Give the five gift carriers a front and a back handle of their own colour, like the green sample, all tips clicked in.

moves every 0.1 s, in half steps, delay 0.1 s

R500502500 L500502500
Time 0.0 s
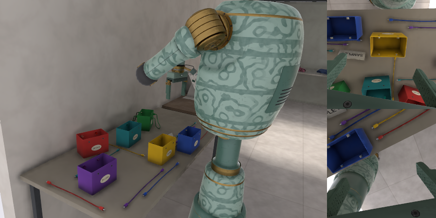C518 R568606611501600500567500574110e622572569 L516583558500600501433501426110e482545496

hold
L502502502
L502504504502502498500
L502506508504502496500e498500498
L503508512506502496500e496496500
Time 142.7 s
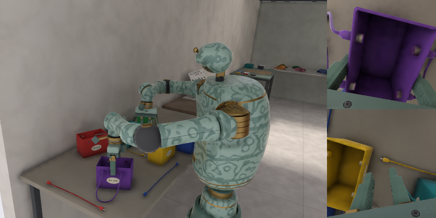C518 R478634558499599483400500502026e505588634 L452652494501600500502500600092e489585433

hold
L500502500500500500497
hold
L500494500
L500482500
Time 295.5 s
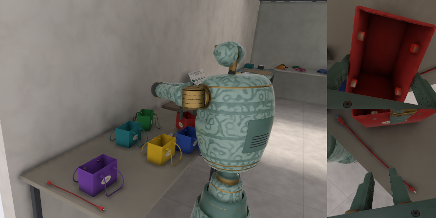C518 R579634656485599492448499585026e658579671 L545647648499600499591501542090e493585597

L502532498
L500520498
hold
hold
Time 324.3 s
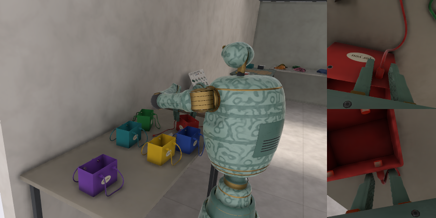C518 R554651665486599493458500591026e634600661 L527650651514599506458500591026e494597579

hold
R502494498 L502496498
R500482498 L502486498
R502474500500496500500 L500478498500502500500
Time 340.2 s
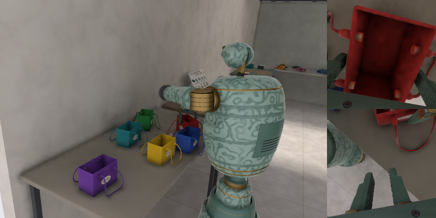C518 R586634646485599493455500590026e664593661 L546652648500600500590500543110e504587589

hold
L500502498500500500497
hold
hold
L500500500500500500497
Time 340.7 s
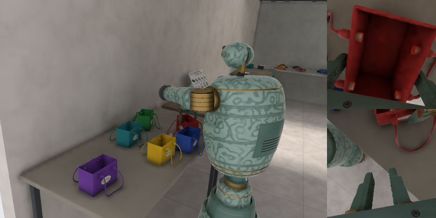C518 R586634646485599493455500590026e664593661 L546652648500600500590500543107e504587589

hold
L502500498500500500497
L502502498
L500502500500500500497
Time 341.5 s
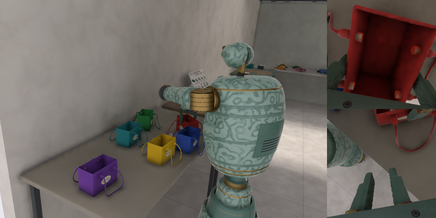C518 R586634646485599493455500590026e664593661 L546652648500600500590500543095e505587589

hold
L500500498500500500497
hold
L500500500500500500497
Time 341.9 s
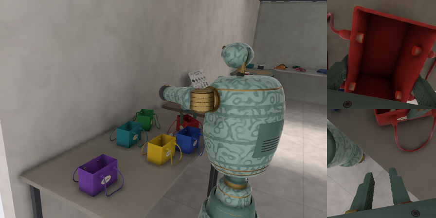C518 R586634646485599493455500590026e664593661 L546652648500600500590500543090e504587589

hold
hold
L502498498
L502486498
L500470498
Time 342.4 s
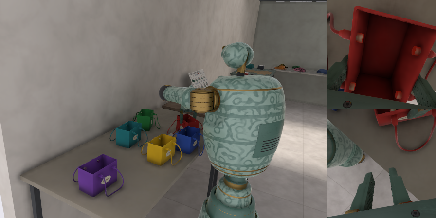C518 R586634646485599493455500590026e664593661 L546652648500600500590500543090e505587589

L494440496502502500500
L486414491500504500500
L465402478500510500500
L442406463500516500500
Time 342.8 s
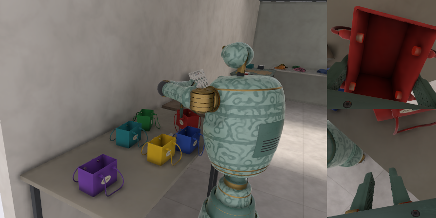C518 R586634646485599493455500590026e664593661 L544639647500600500591500542090e502579588

R500502498 L419424448500522500500
L403446439498526500500
L393470435498528500500
L391484431498530500500
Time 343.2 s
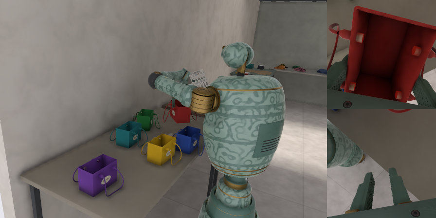C518 R586634646485599493455500590026e664593661 L528622637500600501596500527090e487567576

L391492431498530498500
L391496431500530500500
L389498431500530500500
L388496429498532500500
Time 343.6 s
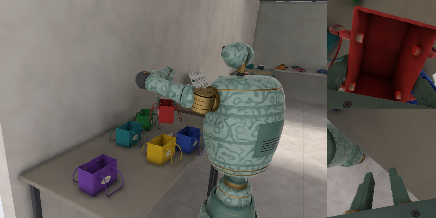C518 R586634646485599493455500590026e664593661 L503620622500600501600500504090e473564556

L388496429498532500500
L389496431500530500500
L389496431500530500500
L389496431498530502500
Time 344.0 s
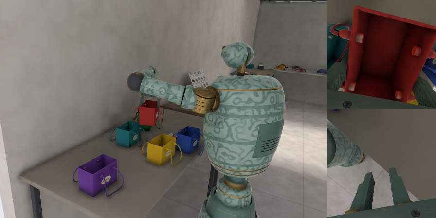C518 R586634646485599493455500590026e664593661 L479618608501600501598499480090e467563535

L389496431498530502500
L388496429500530500500
L388496429500530500500
L388496429500530502500
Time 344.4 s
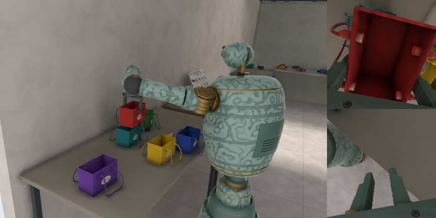C518 R586634646485599493455500590026e664593661 L454617593501600501591499458090e466563521

L388498429500530502500
L391504431498530502500
L391522431498528502500
L397542435500528502500
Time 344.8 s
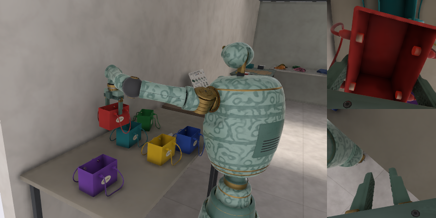C518 R586634646485599493455500590026e664593661 L430617578501600501579500438090e466564515

L411572444500524502500
L432594457498518502500
L455608470498512502500
L475610483498506502500
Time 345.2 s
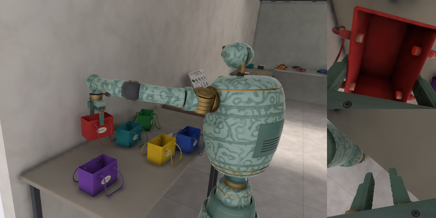C518 R586634646485599493455500590026e664593661 L411631567501600501567500425090e465570519

L488588491
L496562494500502502500
L500538498
L500522500
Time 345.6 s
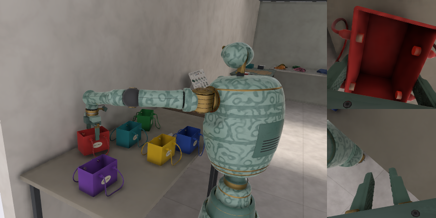C518 R585634646486599493455500590026e664593661 L407650565501600500564500423090e465579524

hold
hold
L502502498
hold
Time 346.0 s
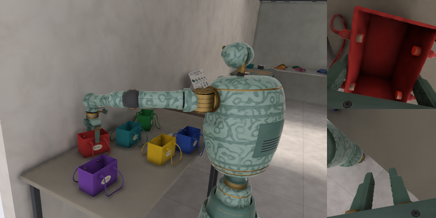C518 R586634646485599493455500590026e664593661 L407653565500600501564500423090e465580525

hold
R502502500500500500540 L502504498498500500520
R500502500500500500540
R500502500500500500540 L500502498500500500500
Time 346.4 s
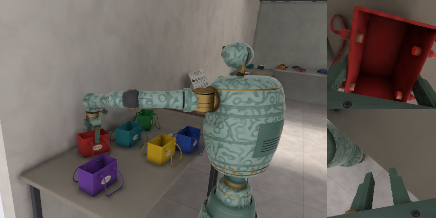C518 R586634646486599493455500590031e664593661 L407653565500600500564500423092e465580524

R500500498500500500540 L500502500
R502500498500500500539
hold
L500498500
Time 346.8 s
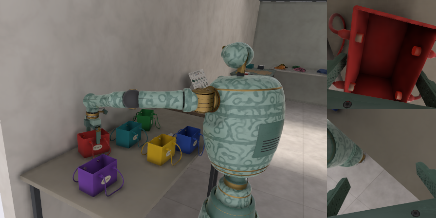C518 R586634646486599493455500590110e664593661 L407653565500600500564500423110e465580524

R502498498 L500488500
R506490498 L500476498
R510480494 L502458498
R514470491 L506444500
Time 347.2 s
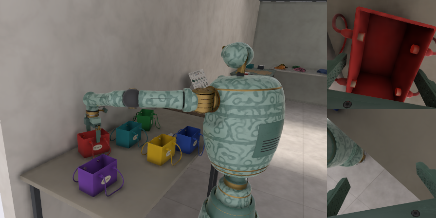C518 R586633646486599493455500589110e664593661 L407650565500600500564500423110e465579523

R517460489 L518438497
R519456487 L534436492
R517458489 L556430489
R516466491 L573426486500500498500
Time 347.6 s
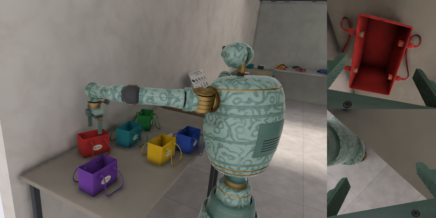C518 R589624643485599493455500590110e666588661 L411636564499600500564501423110e465572516

R512478493 L575434486
R508488496 L566446491502498498500
R502494498 L546464494
R500500498 L528480495
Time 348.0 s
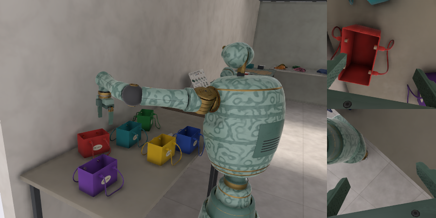C518 R592619642485599493456500590110e668585661 L425622561499600501564501423110e468569501

L514492497
hold
hold
hold
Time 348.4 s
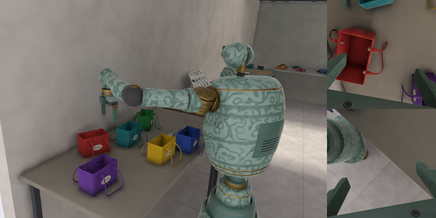C518 R592618642485599493455500590110e667585661 L430618560500600501565501424110e469569499

hold
hold
hold
hold
